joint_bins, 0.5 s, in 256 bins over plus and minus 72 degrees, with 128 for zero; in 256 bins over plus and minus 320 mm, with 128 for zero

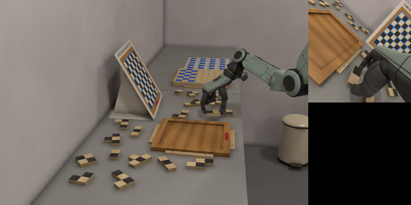R joints 68 22 77 34 -83 -67, 399 -472 46, 0 0 -100, 100 -2 0, 35, tips 20 19 149, 20 91 150, 8 54 76, -14 51 68. Torso joints 785. Base. Camera 693 1118 660, -2 -94 -34, -100 2 0

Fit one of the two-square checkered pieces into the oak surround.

127 126 138 125 127 141 43 128 128 128 128 128 128 128 128 128 128 128 128 128 128 128 128
